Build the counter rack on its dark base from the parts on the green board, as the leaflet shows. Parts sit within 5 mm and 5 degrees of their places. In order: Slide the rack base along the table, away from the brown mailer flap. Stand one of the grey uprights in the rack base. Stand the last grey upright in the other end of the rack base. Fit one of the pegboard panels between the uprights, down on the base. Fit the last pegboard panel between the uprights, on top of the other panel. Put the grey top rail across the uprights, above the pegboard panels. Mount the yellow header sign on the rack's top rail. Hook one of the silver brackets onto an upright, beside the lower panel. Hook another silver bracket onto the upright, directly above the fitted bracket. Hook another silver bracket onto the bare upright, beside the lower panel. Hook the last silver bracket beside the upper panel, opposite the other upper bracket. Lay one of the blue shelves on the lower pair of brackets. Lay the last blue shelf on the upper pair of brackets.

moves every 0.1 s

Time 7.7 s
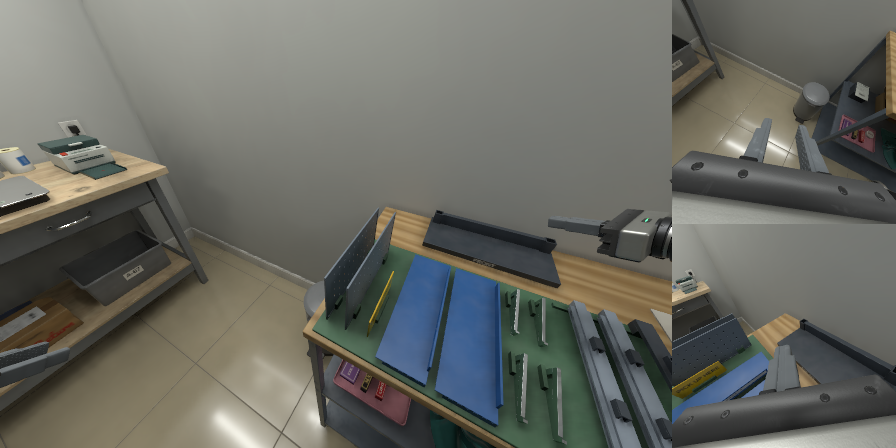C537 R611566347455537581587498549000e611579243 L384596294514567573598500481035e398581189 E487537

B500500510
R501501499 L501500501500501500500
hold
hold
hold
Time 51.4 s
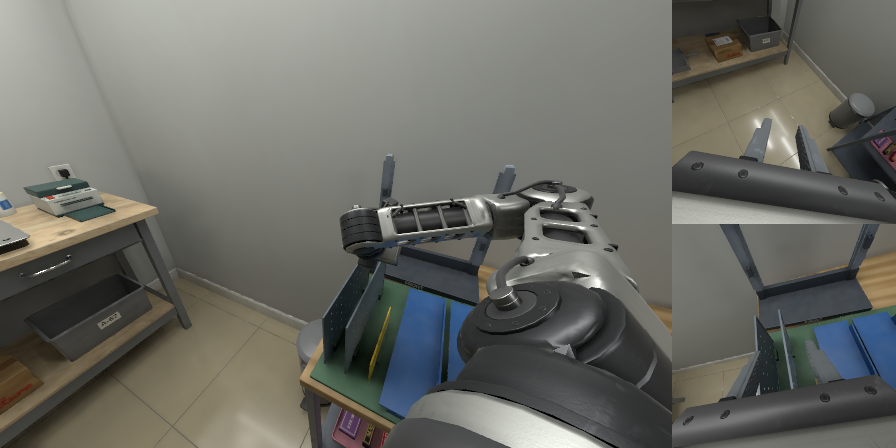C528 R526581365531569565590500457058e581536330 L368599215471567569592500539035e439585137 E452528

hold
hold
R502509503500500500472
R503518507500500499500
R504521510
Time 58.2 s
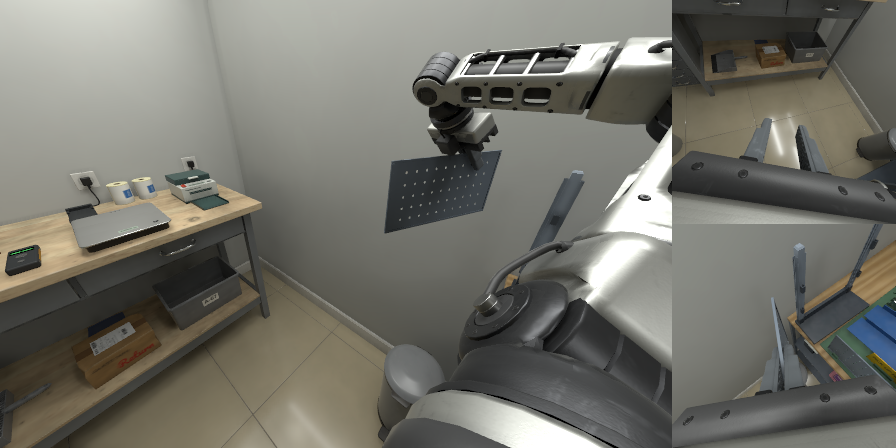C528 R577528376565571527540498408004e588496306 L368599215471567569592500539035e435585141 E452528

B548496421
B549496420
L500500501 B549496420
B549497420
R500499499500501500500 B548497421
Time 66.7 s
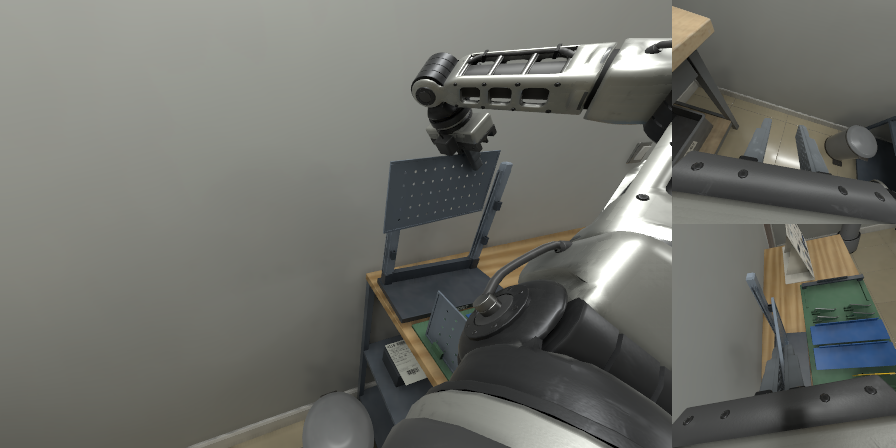C528 R576528377565571527540498408004e587496307 L368599215471567569592500539035e439585137 E452528

B501500507
B501500506
B501500506
B500500499
hold
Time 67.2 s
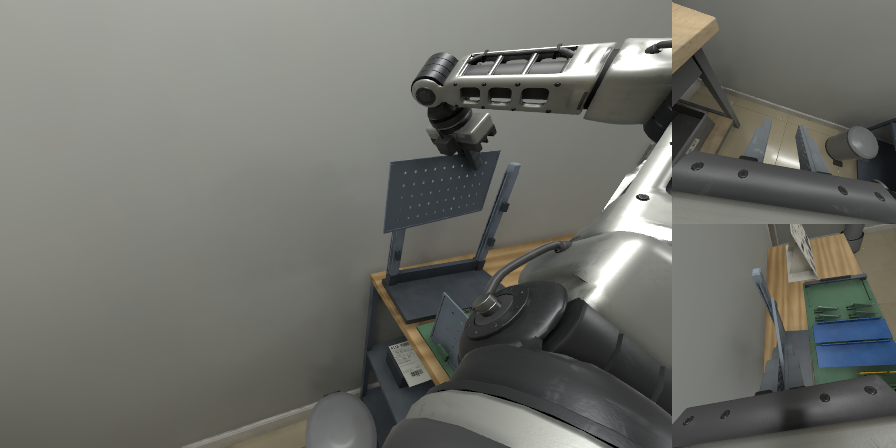C528 R576528376565571527540498408004e587496307 L368599215471567569592500539035e440585136 E452528

hold
hold
hold
hold
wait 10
B500500497
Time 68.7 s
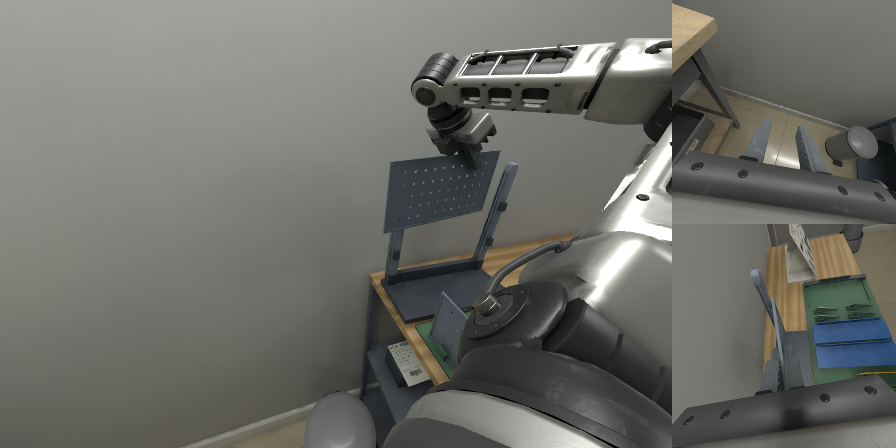C528 R576528377565571527540498408004e587496307 L368599215471567569592500539035e439585137 E452528

B499500493
B499500491
B499500493
R502496500500501500500 B500500502
R508487503500503500500e491485495 L500500499
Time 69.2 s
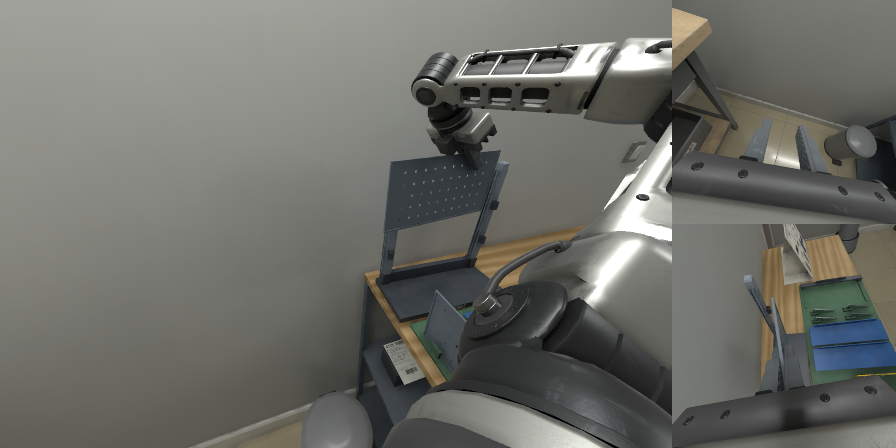C528 R577528377566571527540498408004e587496307 L368599215471567569592500539035e439585137 E452528

R515476506499506499500e482472492 L500500498
R526463508499508499500e480475495
R535457509500509499500e484484500 L500500500
R539456510501508500500 L500500502
R537459509501506500500
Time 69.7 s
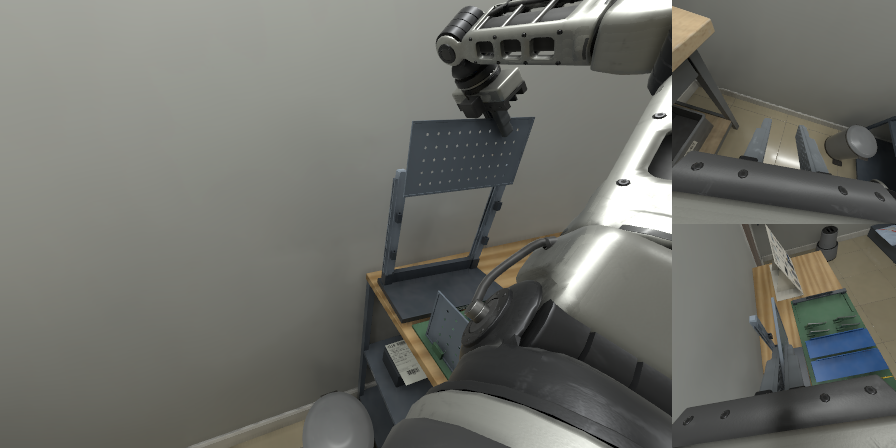C528 R590511381569570517527497404004e578485306 L368599215471567569592500539035e439585137 E452528

R531466508502503501500
R523474510502500502500
R514486515
R504496522
R496504530501500500500
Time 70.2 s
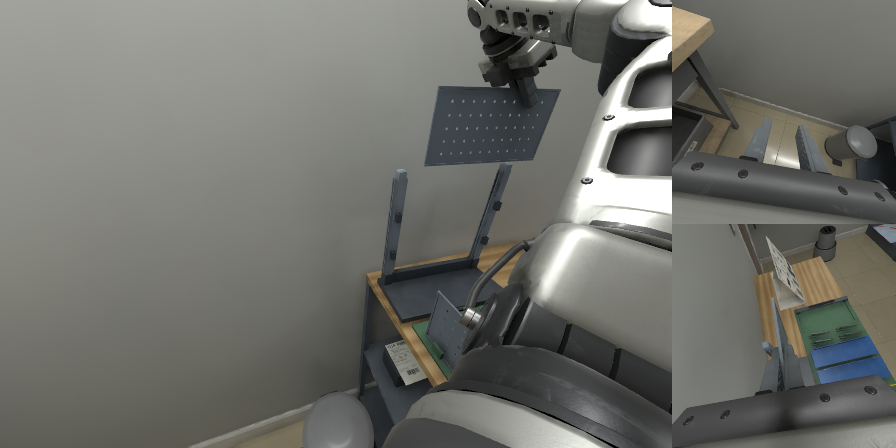C528 R602498389568571517524499403004e571485313 L368599215471567569592500539035e439585137 E452528

R493508531
R494507524
R497504514
R498501506
R499500501
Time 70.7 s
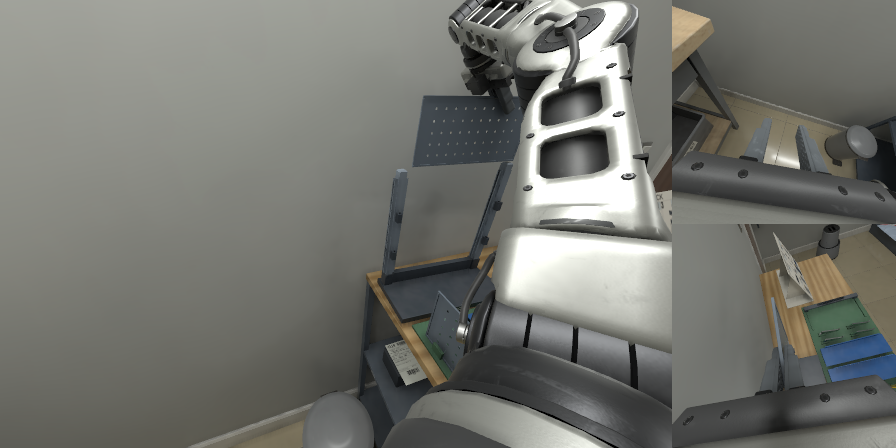C528 R600501400569571517524500403004e561490324 L368599215471567569592500539035e439585137 E452528

hold
hold
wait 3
R499498499
hold
hold
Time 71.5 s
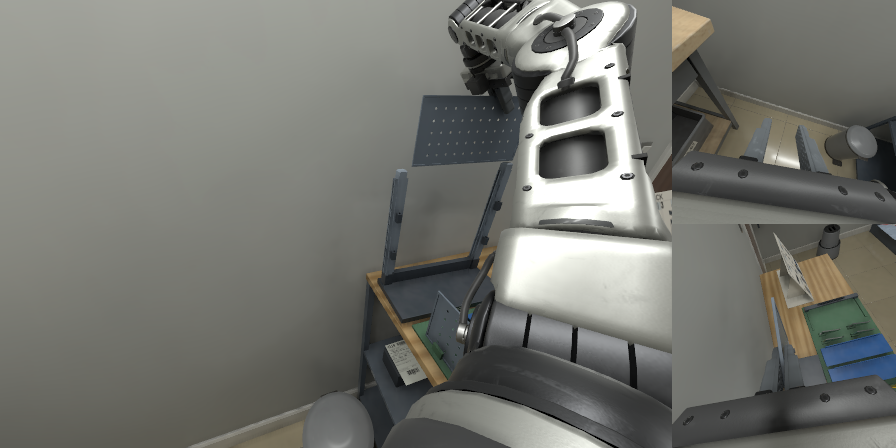C528 R600501400569571517524500403004e561489324 L368599215471567569592500539035e439585137 E452528

R499499499
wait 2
R497500500
R493500503500499501500
R492500504
R493500503
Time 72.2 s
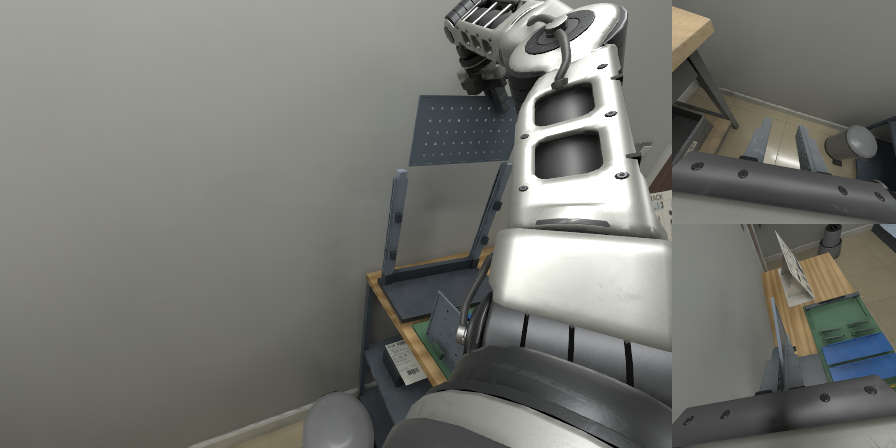C528 R598501401568571518525500403004e560490325 L368599215471567569592500539035e439585137 E452528

R495500502
hold
hold
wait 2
R500500499
R500502499499499500500
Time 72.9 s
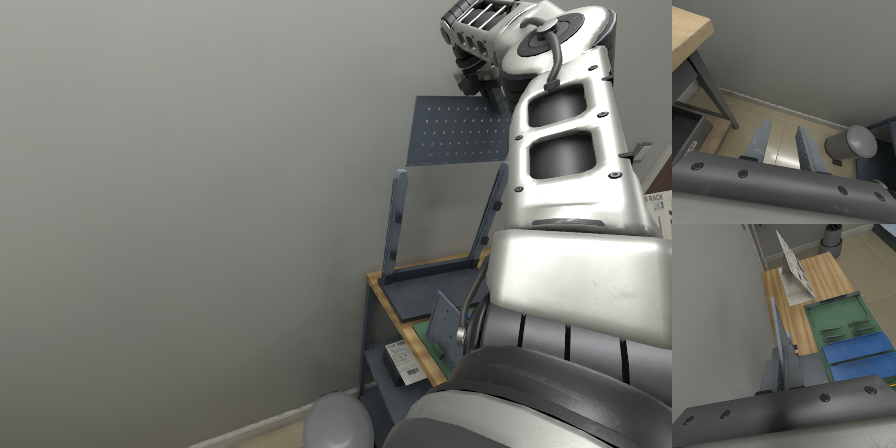C528 R597501402568571518525500403004e559490325 L368599215471567569592500539035e439585137 E452528

R501504500
R500504500
R499504500
R499505499
R500505499
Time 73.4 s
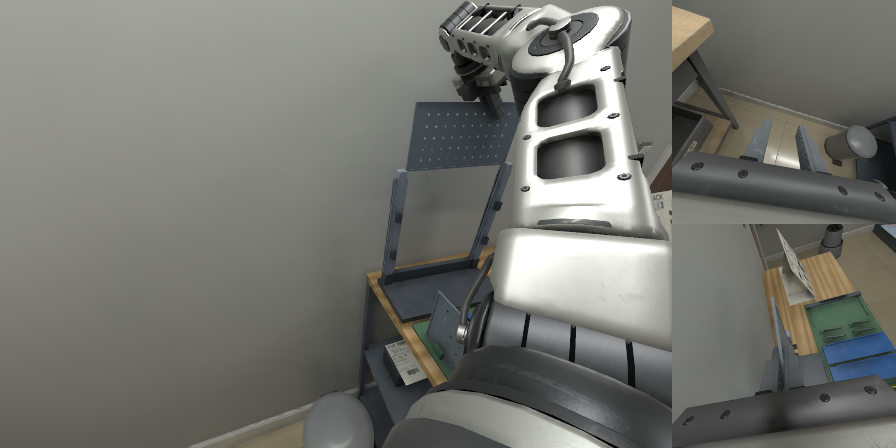C528 R597504402568571518526500403004e561490324 L368599215471567569592500539035e439585137 E452528

R500505499
R500505499
R500505499
R499505500
R499504500
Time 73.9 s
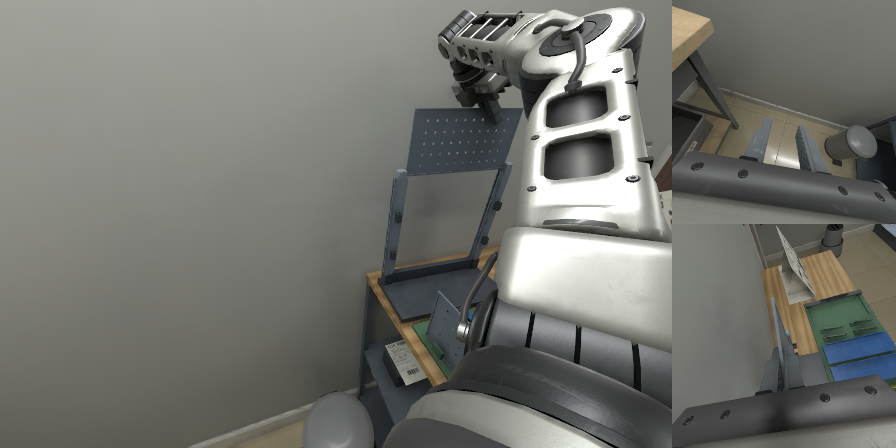C528 R597507402568571518526500403004e563491324 L368599215471567569592500539035e439585137 E452528

R499504499
R500504499
R500504499
R499504499
R499503499
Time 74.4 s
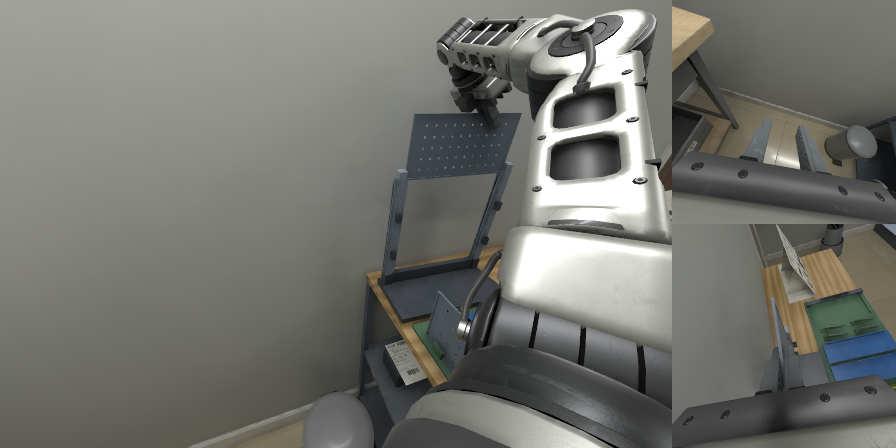C528 R597510402568571518526500403004e565491323 L368599215471567569592500539035e439585137 E452528

hold
hold
R500512500
R500524500e511504496
R500532500e512505496
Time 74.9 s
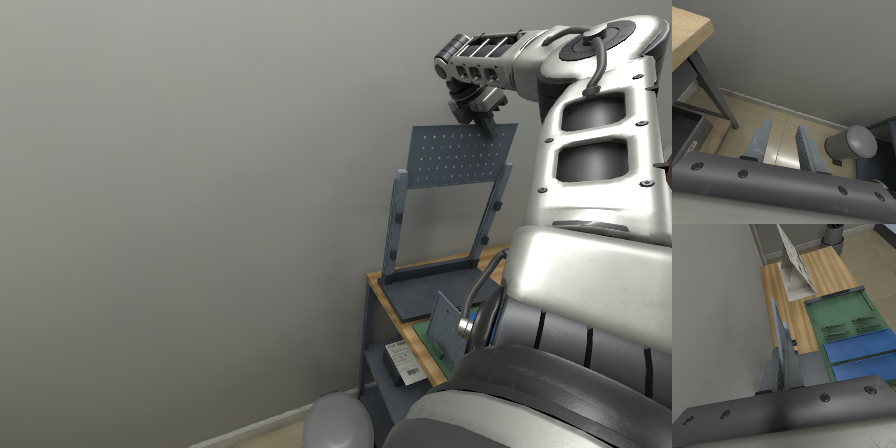C528 R597517402569570518526500403004e568492322 L368599215471567569592500539035e439585137 E452528

R499533499
R499534499
R499534500
R500534499
R500534499
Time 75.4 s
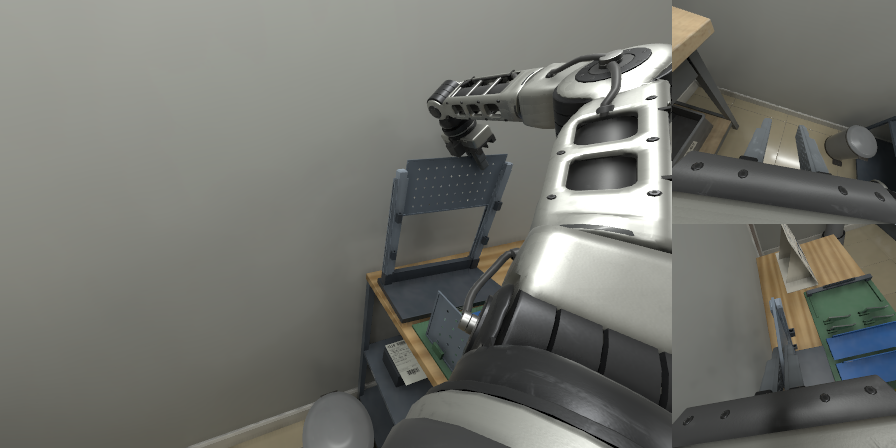C528 R597536402569571518526500403004e575497322 L368599215471567569592500539035e439585137 E452528

R499534500
R499534500
R499533500500500500500
R500534499
R500534499e502510504
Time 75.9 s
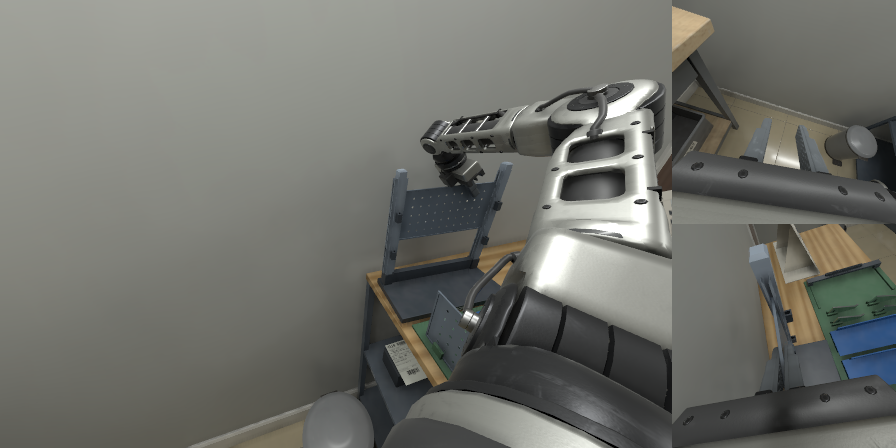C528 R597554402569570518525500403004e578505324 L368599215471567569592500539035e439585137 E452528

R499534500500500501500
R499534500
R499534500
R500534499
R500532499
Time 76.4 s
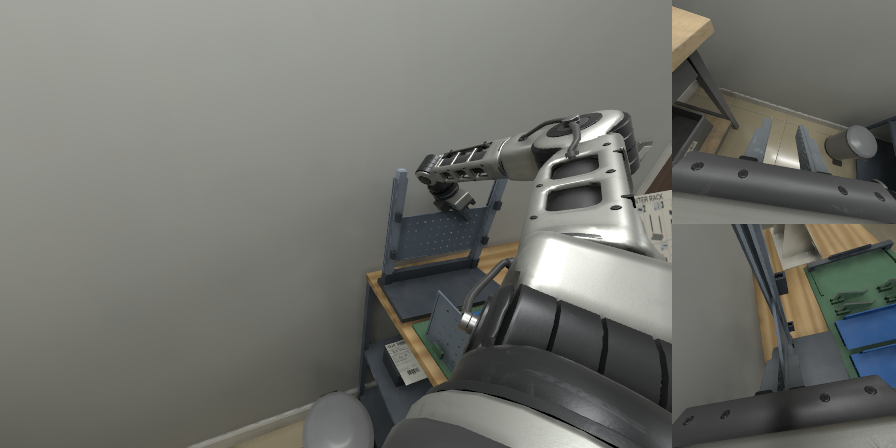C528 R597575402569570518525500403004e579512327 L368599215471567569592500539035e439584137 E452528

R499527500
R499520500
R499513500
R499507499
R500503499
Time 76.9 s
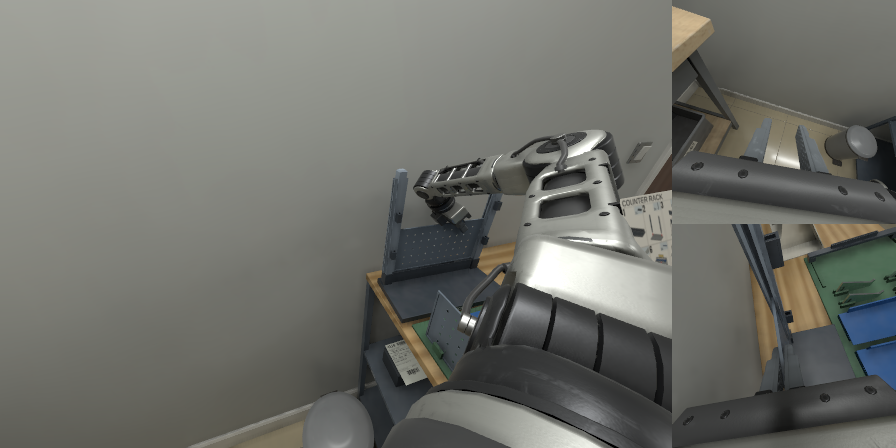C528 R597583402568571518525500403004e580518328 L368599215471567569592500539035e439584137 E452528

hold
hold
R500500500 L500500500
hold
R500500500500500501500
hold
R500499500
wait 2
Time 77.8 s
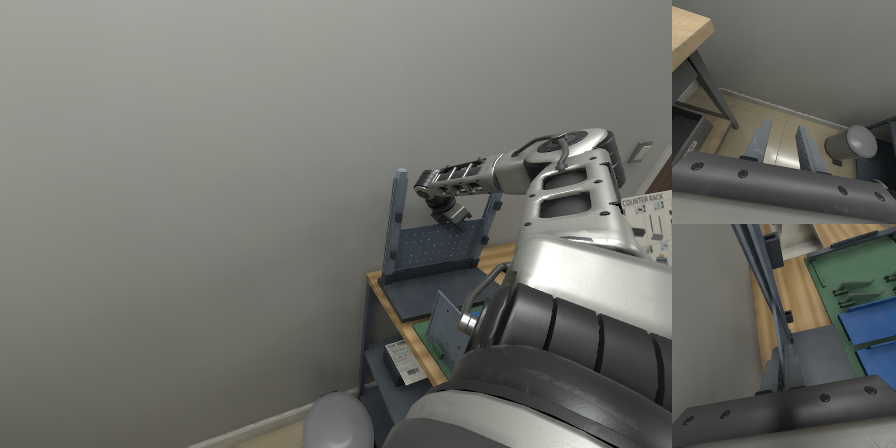C528 R597583402568571518525500403004e580517328 L368599215471567569592500539035e439584137 E452528

hold
R500500500500500500526
hold
hold
hold
hold
